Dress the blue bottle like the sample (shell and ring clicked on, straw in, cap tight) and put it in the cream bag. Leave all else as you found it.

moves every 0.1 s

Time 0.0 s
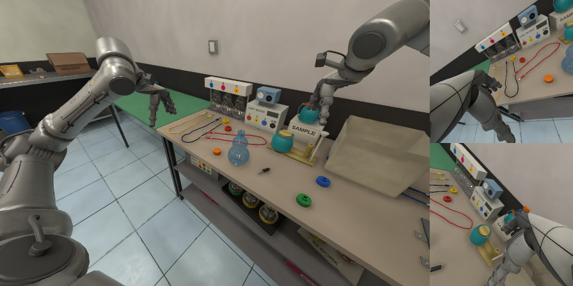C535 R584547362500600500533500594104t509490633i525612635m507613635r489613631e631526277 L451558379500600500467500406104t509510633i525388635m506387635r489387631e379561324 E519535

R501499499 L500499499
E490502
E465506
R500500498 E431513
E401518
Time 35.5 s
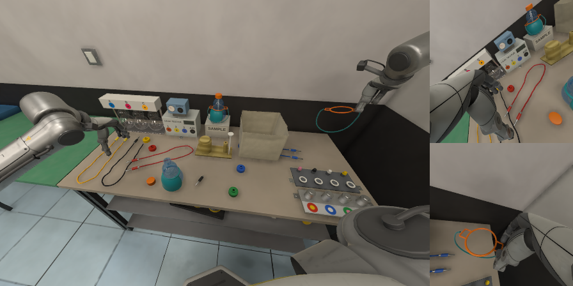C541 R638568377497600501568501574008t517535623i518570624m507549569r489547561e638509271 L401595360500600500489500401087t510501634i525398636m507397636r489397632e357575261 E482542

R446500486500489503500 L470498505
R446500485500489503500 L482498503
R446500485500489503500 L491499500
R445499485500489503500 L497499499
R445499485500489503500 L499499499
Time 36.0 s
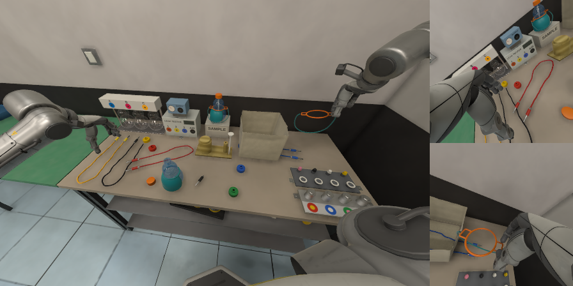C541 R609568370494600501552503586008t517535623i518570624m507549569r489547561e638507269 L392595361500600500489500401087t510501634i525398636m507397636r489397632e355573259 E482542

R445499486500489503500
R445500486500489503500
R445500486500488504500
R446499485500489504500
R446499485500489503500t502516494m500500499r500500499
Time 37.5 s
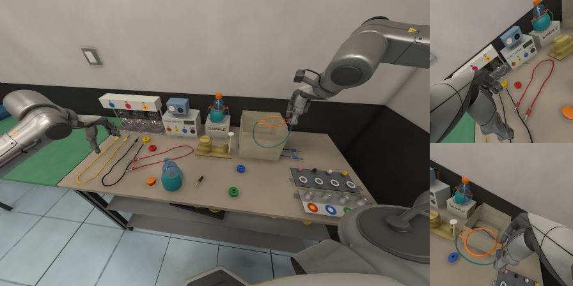C541 R566568359486599499523504597008t517535623i518570624m507549568r489546560e639515284 L392595361500600500489500401087t510501634i525398636m507397636r489397632e355573259 E482542

Rt501516494
Rt501516494
Rt501516494
Rt501516494
R495499498500499500500t501516494
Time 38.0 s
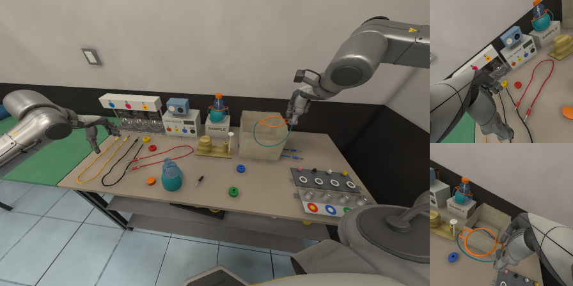C541 R566568359486599499523504597008t517535623i518570624m507549568r489546560e639515284 L392595361500600500489500401087t510501634i525398636m507397636r489397632e355573259 E482542

R476499493500495501500t501516494
R456499488500491502500t501516494
R447500486501490502500t501516494e487525549
R446500486501489502500t501516494
R445499485500489502500t501516494
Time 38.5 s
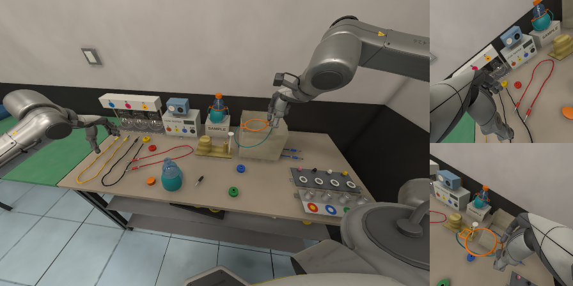C541 R546568354484599498509504599008t517535623i518570624m507549568r489546560e634524302 L392595361500600500489500401087t510501634i525398636m507397636r489397632e356573259 E482542

R446499485500489503500t501516494
R446499485500489503500t501516494
R446499485501489503500t501516494
R446499486501489503500t501516494
R447500486500489503500t501516494
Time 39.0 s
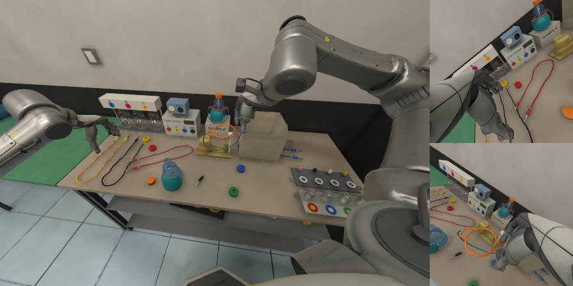C541 R517568347481598495489503599008t517535623i518570624m507549568r489546560e615533328 L392594361500600500489500401087t510501634i525398636m507397636r489397632e356573259 E482542

R447500485500489502500t501516494
R447499485501489503500t501516494e450505532
R447499485501489503500t501516494
R448500486500489503500t501516494
R449502487500490503500t501516494
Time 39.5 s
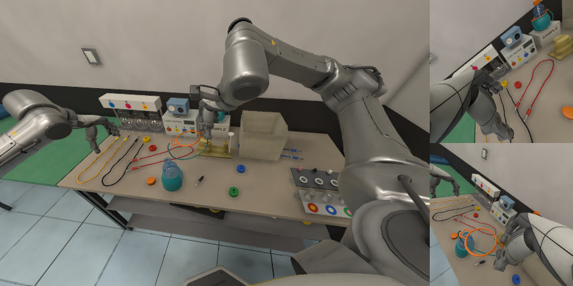C541 R489568340479597491469502595008t517535623i518570624m507549568r489546560e589536345 L392595361500600500489500401087t510501634i525398636m507397636r489397632e356573259 E482542

R454506488501491503500t501516495
R465514490501493503500t501516495
R477523493500495502500t501516494 L501499499
R489533497500497502500t501516493
R497540499t501517493
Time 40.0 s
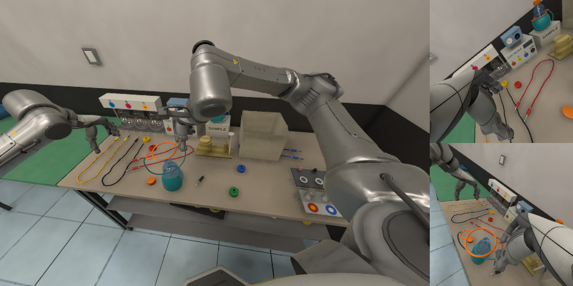C541 R472578336477597489459501591008t517534623i518569624m507549568r489546560e574543351 L392595361500600500489500401087t510501634i525398636m507397636r489397632e356573259 E482542

R500542501t501517493
R500539504t501517493
R497531510t501517493
R494522516t501517493
R491514522t501517493
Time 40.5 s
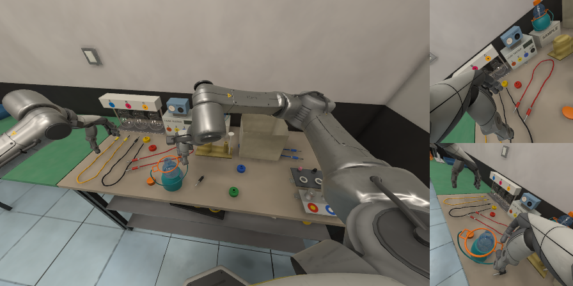C541 R470596340477597489458500591008t517535623i518569624m507549568r489546560e575555350 L392595361500600500489500401087t510501634i525398636m507397636r489397632e356573259 E482542

R489509526t501517493
R488506526t501517493
R490505523t501517493
R494502515t501517493
R498500506t501517493
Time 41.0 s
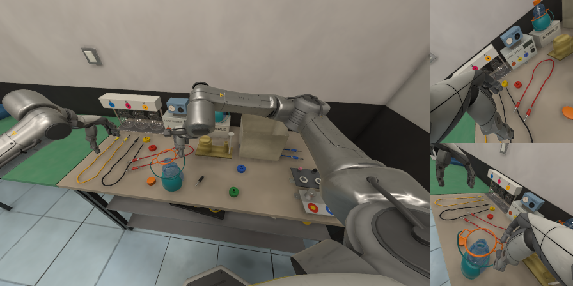C542 R464600352477597489458501591008t517535623i518569624m507549568r489546560e573558350 L392595361500600500489500401087t510501634i525398636m507397636r489397632e356573259 E482542

R500499501t501517493
Rt501517493
Rt501517493
Rt501517493
Rt501517493
Rt501517493
Rt501517493
Rt501517493
Rt501517493
Rt501517493
R502500500t501517493 L502498499
Rt501517493
Rt501517493
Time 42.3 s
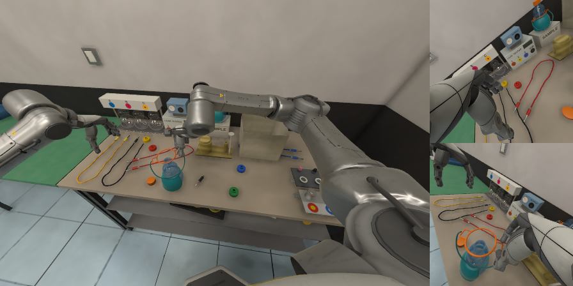C541 R464600353476597489458500591008t517535623i518569624m507549568r489546560e573558350 L392594361500600500489500401087t510501634i525398636m507397636r489397632e356573259 E482542

Rt501517493
Rt501517493
Rt501517493
R502504500499500501500t501517493
R501511500498500503500t501517493
R501519501497500504500t501517493
R501524500498500503500t501517493
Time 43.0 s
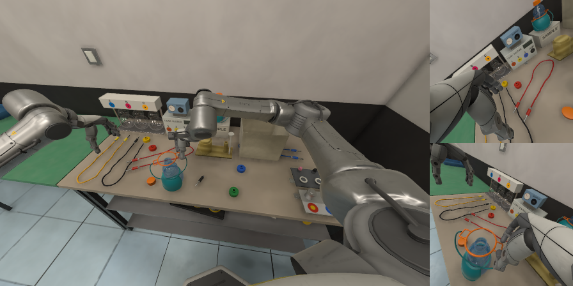C541 R464606353473595486458501591008t517535623i518569624m507549568r489546560e575562349 L392594361500600500489500401087t510501634i525398636m507397636r489397632e356573259 E482542

R502527500499500502500t501517493
R501528499t501517493
R501526499t501517493
R501523499t501517493
R501521499t501517493
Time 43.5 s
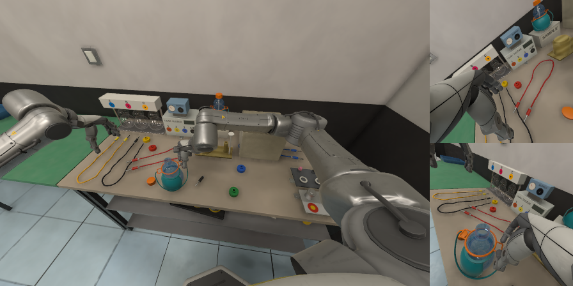C541 R464620353472595485458502591008t517535623i518569624m507549568r489546560e576570348 L392594361500600500489500401087t510501634i525398636m507397636r489397632e356573259 E482542

R501518499t501517493
R501514499t501517493
R501511499t501517493
R501507499t501517493
R501503499t501517493
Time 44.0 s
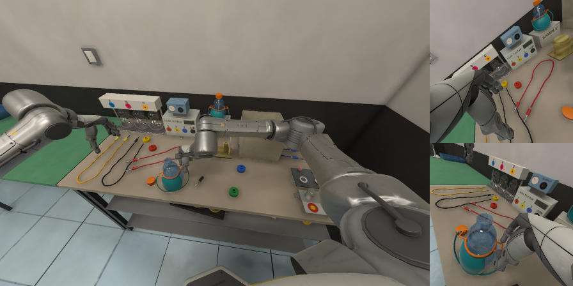C541 R464627353472595486458501591008t517535623i518569624m507549568r489546560e577575346 L392594361500600500489500401087t510501634i525398636m507397636r489397632e356573259 E482542

Rt501517493
Rt501517493
Rt501517493
Rt501517493
Rt500515494i502488495
Rt499508502i501498505m500497510r500498503
Rt495488511i501515512m499504538r499494525
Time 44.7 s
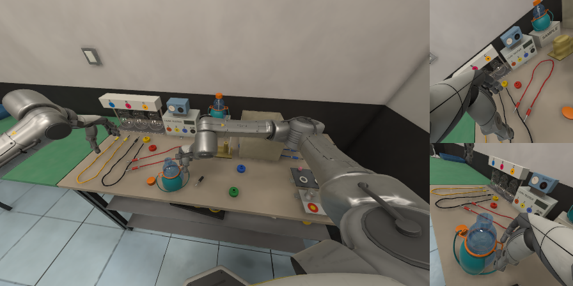C541 R464627353472595486458501591007t517536624i518570625m507548570r489546561e576575346 L392594361500600500489500401087t510501634i525398636m507397636r489397632e356573259 E482542

Rt493466512i503534511m499537562r498516560
Rt493460508i506539505m497565554r497556566
Rt495468499i506526499m500558528r500572543
Rt497483497m503526505
Rt499491498i502503500m502511500r502520500
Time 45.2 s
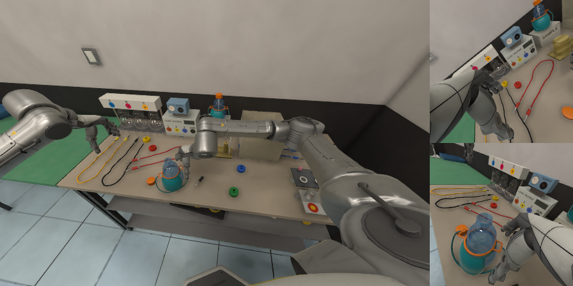C541 R464627353472595486458501591098t509494634i524610636m506607635r488607632e577575346 L392594361500600500489500401087t510501634i525398636m507397636r489397632e356573259 E482542

Rr501507499
hold
Ri500501500
Ri500499501
Rt500503501i500496501m500499500r500499500
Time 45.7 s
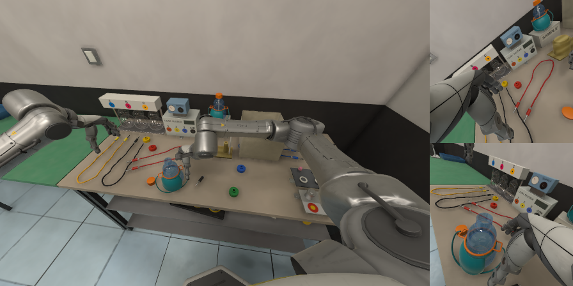C541 R464627353472595486458501591104t509490633i525613635m506613636r489613631e577575346 L392594361500600500489500401087t510501634i525398636m507397636r489397632e356573259 E482542

R500495499t501506501i500494501m500496500r500495500
R498490498501500499500t501506501i500495500m500492500r500492500
R493490496503500495500t501504500i500496500m500496500r500495500
R487493493504500492500t500503500i500496500m500496500r500495500 L501499499
R482496490505500489500t500503500i500496500m500496500r500496500e459493508
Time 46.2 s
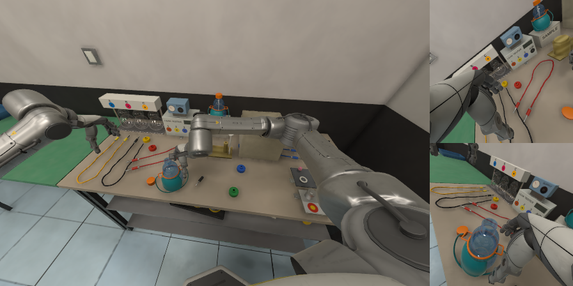C541 R461624352478597489458501591092t510497634i525604636m506606636r489606631e570572349 L392594361500600500489500401087t510501634i525398636m507397636r489397632e356573259 E482542

R479497489507500487500t500501500i499500500m500499500e451493507
R480498489507500487500t500512501i499494501m500497500
R483498491506500489500t500500499i500499500
R488500494504500492500t500502500m500499500
R493503496503499495500t500511500i500494500m500495500
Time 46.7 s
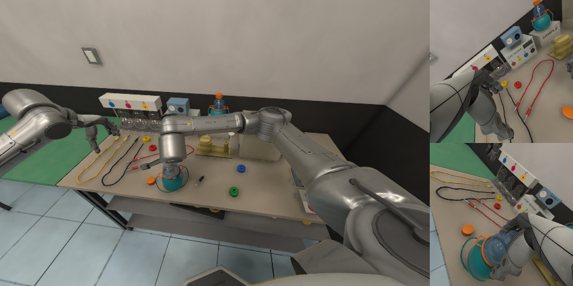C541 R453623348498600499459500591083t511502634i525600636m506602636r489603631e549567351 L393594361500600500489500401087t510501634i525398636m507397636r489397632e356573259 E482542

R498506497t500498500i500502500m500499500
R500507498501500499500
R501506499m500502500
Ri500501499
hold
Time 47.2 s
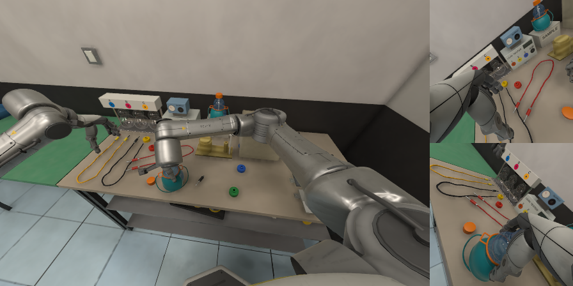C541 R452626348500600500458500591085t510501634i525602636m506601636r489603631e546568351 L393594361500600500489500401087t510501634i525398636m507397636r489397632e356573259 E482542

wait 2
Ri500498500m500499500r500499500
Rt500503500i500495500m500496500r500495500
Ri500494500m500495500
Ri500494500m500495500r500495500
Rt501503500i500494500m500495500r500495500
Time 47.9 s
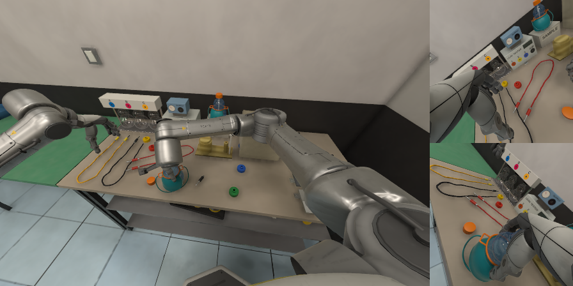C541 R452626348500600500458500591077t511503634i525595635m506597636r489598631e546568351 L393594361500600500489500401087t510501634i525398636m507397636r489397632e356573259 E482542

Ri500494500m500495500r500495500
Rt500498500i500494501m500500499r500495500
Rt500502500i500499500m500500499r500494500
Rt500508501i500498500m500499500
R501499499t501510500
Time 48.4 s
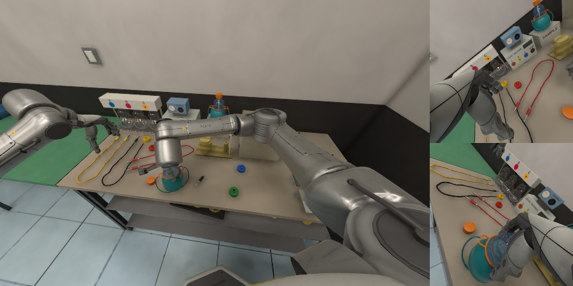C541 R452626348500600500458500591074t511503634i525592635m506595635r489589631e546568351 L393594361500600500489500401087t510501634i525398636m507397636r489397632e356573259 E482542

Rt500508500i500497500
Rt500506500i500496500m500497500
Rt500506500
Rt500506500i499495500
hold
hold
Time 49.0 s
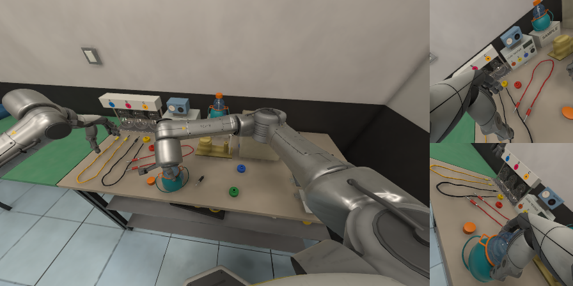C541 R452626348500600500458500591073t511504634i525592635m506595635r489589631e546568351 L393594361500600500489500401087t510501634i525398636m507397636r489397632e356573259 E482542

R501498499
R501496499
R502495499
R503495499
R503497498t500508501i500495500m500497500r500499500
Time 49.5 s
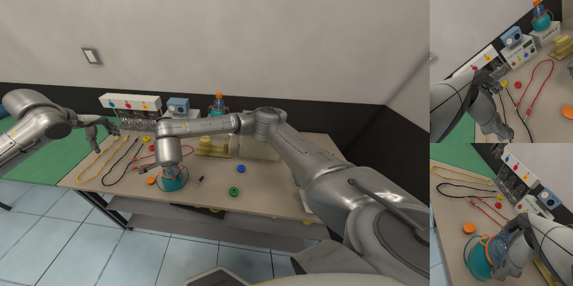C541 R452625348500600500458500591072t511504634i525592635m506594635r489589631e546567351 L393594361500600500489500401087t510501634i525398636m507397636r489397632e356573259 E482542

R503499498
R503501498
R502502499t500508500
R501502499
R501502499
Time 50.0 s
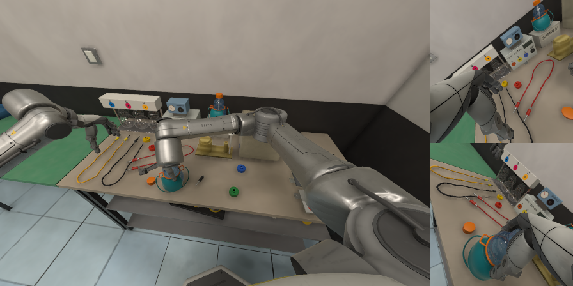C541 R452625348500600501458499591072t511504634i525591635m506593635r489589631e546568351 L393594361500600500489500401087t510501634i525398636m507397636r489397632e356573259 E482542

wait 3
Rt500505500i500497500m500499500
Rt500501500i500499500m500499500
Rt500499500i500501500m500501500r500501500
hold
Rt500499500i500501500m500502500r500502500
Rt500499500i500502500r500502500
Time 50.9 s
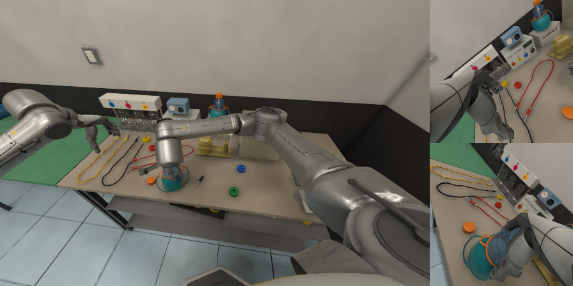C541 R452625348500600501458499591075t511503634i525593635m506595635r489590631e547568351 L393594361500600500489500401087t510501634i525398636m507397636r489397632e356573259 E482542

Rt500498500i500503500m500503500r500503500
Ri500503500
Rt500500501m500502500
Rt500502500i500501500m500501501
R501500499
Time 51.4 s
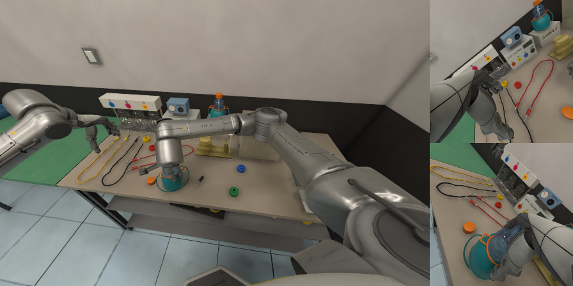C541 R452625347500600501458499591079t511502634i525597635m506599635r489593631e547568351 L393594361500600500489500401087t510501634i525398636m507397636r489397632e356573259 E482542

R501496499
R501493499
R501491500r500501500
R502492500i500503500m500501499r500504500
Rr500507500
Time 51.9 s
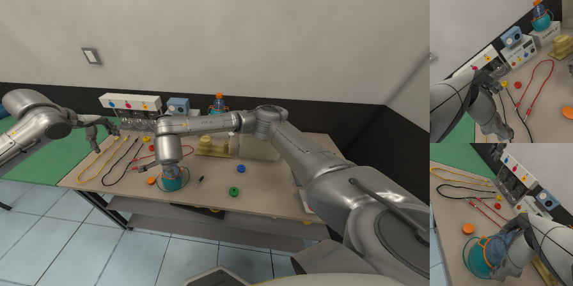C541 R453622347500600500458500591079t511503634i525598635m506599635r489595631e547566351 L393594361500600500489500401087t510501634i525398636m507397636r489397632e356573259 E482542

R501498499i500502500
hold
hold
hold
Rt500502500i500497500m500498500r500498500
Rt501505500i500494500m500494500r500495500
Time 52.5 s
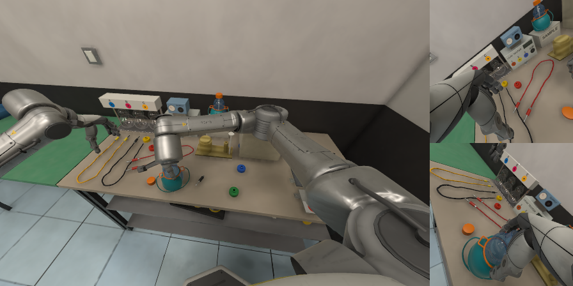C541 R453622347500600500458500591078t511504634i525598635m506599635r489599631e546566351 L393594361500600500489500401087t510501634i525398636m507397636r489397632e356573259 E482542

Rm500491500
Rt501505500i500494500m500495500r500495500
Rt501504500i500495500m500495500r500495500
Rt501504500r500495500
Rt500504500i500498500m500499500
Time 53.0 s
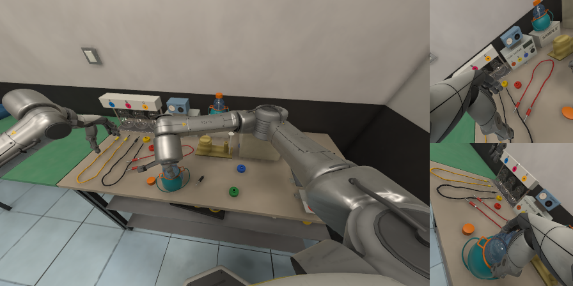C541 R453622347500600500458500591062t512511634i525589635m506590635r489590631e546566351 L393594361500600500489500401087t510501634i525398636m507397636r489397632e356573259 E482542

Rt501513499i499492500m500496500
R501500499t500501500i500499500m501500500
R501504499i500501500m500499500
R502508499
R502511499
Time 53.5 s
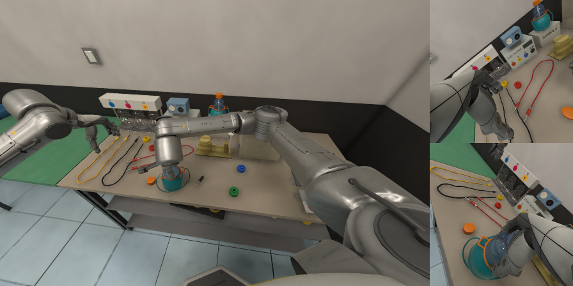C541 R452624347500600500458500591062t512511634i525589635m506589635r489590631e546567351 L393594361500600500489500401087t510501634i525398636m507397636r489397632e356573259 E482542

R502512500
R501514499
R501517499t500502501
R502517499m501499501
R502517499t500503501m501499502
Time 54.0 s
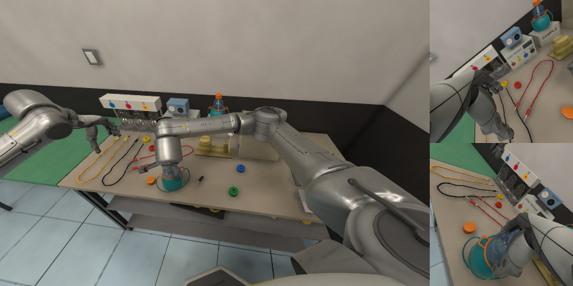C541 R452625349501600499458501591062t512511633i525589635m506590634r489590631e546567352 L392594362500600500489500401087t510501634i525398636m507397636r489397632e356573260 E482542

Ri500499500m501500502r500499500
Rt500507500i500496500m500499501r500495500
Rt500508500
R502515499t500506500i500497500r500497500e502513497
R502504499t500502500i500499500r500502500
R502494499t500499500i500501500m500500501r500504500
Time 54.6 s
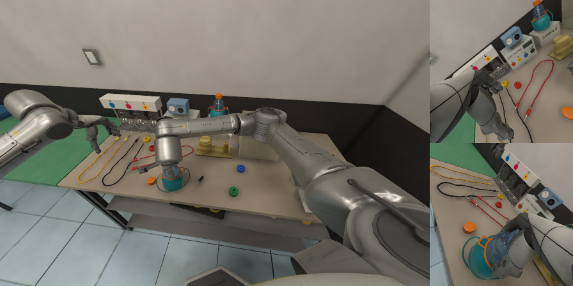C541 R452625348501600499458501591061t512512633i525589635m506590634r489586631e546568351 L392595362500600500489500401087t510501634i525398636m507397636r489397632e356573260 E482542

R502492499i500501500m500501500r500504500
R502493498t500498500i500502500r500503500
Rt499496501i500506500m500505500r500507500
R501499499t499493501i500509500m500508501r500510500
R501501500t498491501i500511500m500510501r500511500
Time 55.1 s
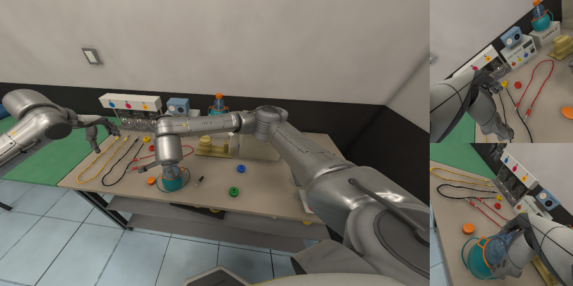C541 R453623348500600500458500591072t511507634i525594635m506594635r489595631e547567351 L393594361500600500489500401087t510501634i525398636m507397636r489397632e356573259 E482542

R501503500
R501505499m500504500r500504500
R501506499
R501504499
hold
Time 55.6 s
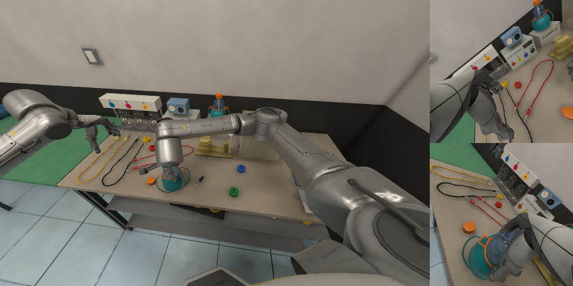C541 R453625347500600500458500591085t510500634i525602635m506602635r489602631e547568351 L393595361500600500489500401087t510501634i525398636m507397636r489397632e356573259 E482542

R501500499
hold
Rt500499500i500498500m500498500r500499500
R501500499t500502500i500495500m500495500r500495500
R501501499
Ri500495500m500495500r500495500
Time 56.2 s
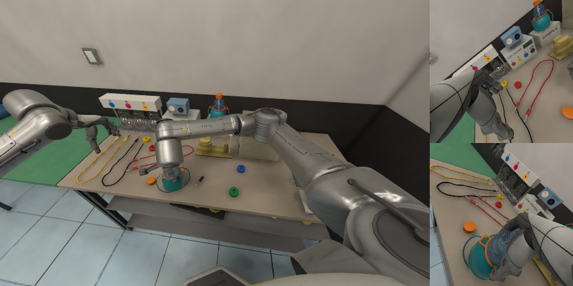C541 R453626347500600500458500591080t511502634i525597635m506597635r489598631e547568351 L393595361500600500489500401087t510501634i525398636m507397636r489397632e356573259 E482542

Rt500502500i500495500m500495500r500495500
Rt500502500i500495500m500495500r500495500
Ri500495500m500495500r500495500
Rt500502500i500495500m501500500r500495500
Rt500498500i500495500m500501500r500495500
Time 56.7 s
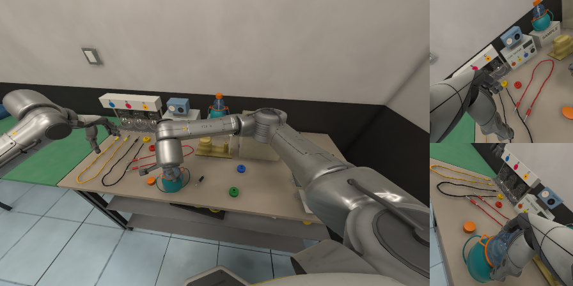C541 R453626347500600500458500591073t511502634i525591635m507593636r489590631e547568351 L393595361500600500489500401087t510501634i525398636m507397636r489397632e356573259 E482542

Rt499500500i500499500m500499500r500495500
Rt500505500i499498500m500497500
Rt501512501i499497500m500496500
Rt500512500i499495499
Rt500512500i500494499m500496499
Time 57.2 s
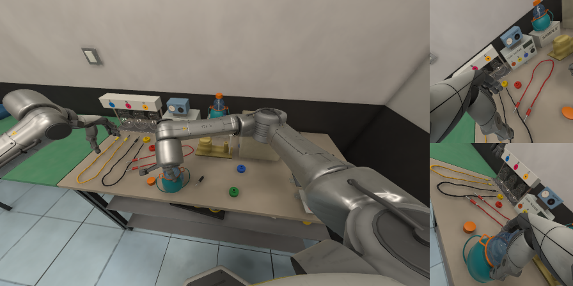C541 R453626347500600500458500591071t511504634i525590635m506592636r489587631e547568351 L393595361500600500489500401087t510501634i525398636m507397636r489397632e356573259 E482542

R501497500t500511500
R501496500t500511500i500493500m500495499r500498500
R501496500t500510500
Rt500511500
R502498499t500511500i499494500
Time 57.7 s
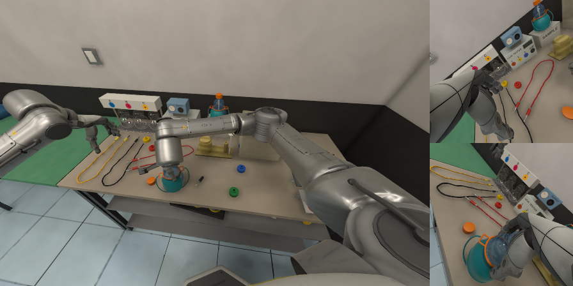C541 R452625348500600500458500591071t511503634i526589635m506591635r489586631e547568351 L393595361500600500489500401087t510501634i525398636m507397636r489397632e356573259 E482542

Rt500511501r500498500
R501499499t500511501
Rt500511501
Rt500512500m500497500
Rt500511500
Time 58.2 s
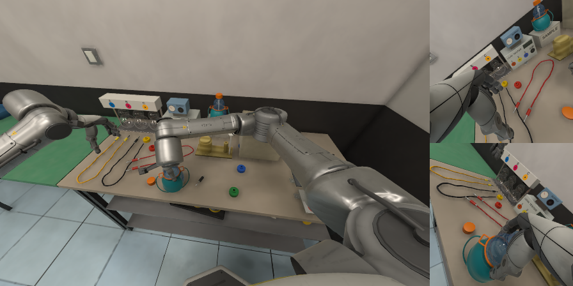C541 R453625347500600500458500591071t511504634i525589635m506591635r489585632e547568351 L393595361500600500489500401087t510501634i525398636m507397636r489397632e356573259 E482542

R501501499t500505500i500497500m500498500r500499500
R501503499t500499500i500499500m500499500r500500499
R502503499i500501500m500501500r500501500
Rt500499500
R501498500i500502500m500502500r500502500
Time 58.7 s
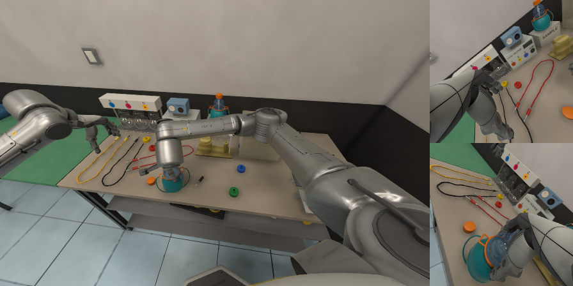C541 R453626347500600500458500591074t511501634i526591635m506592635r489586631e547568351 L393595361500600500489500401087t510501634i525398636m507397636r489397632e356573259 E482542

R501494500t500499500i500502500m500502500r500502500
R501491499i500502500m500502500r500502500
R501491499t500499500i500502500m500502500r500502500
R501493499t500499500i499505500m500505500r500505500
Ri499506500r500508500
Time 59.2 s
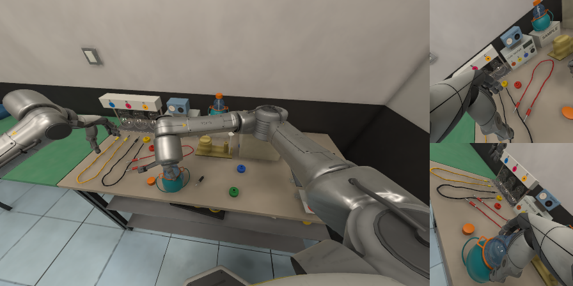C541 R453623347500600500458500591080t510500634i525595635m506597635r489591631e546566351 L393595361500600500489500401087t510501634i525398636m507397636r489397632e356573259 E482542

Rt500501500r500510500
hold
Rt500500499i500499500r500500499
Rt500503500i500496500m500496500r500495500
Rt501506500i500495500m500495500
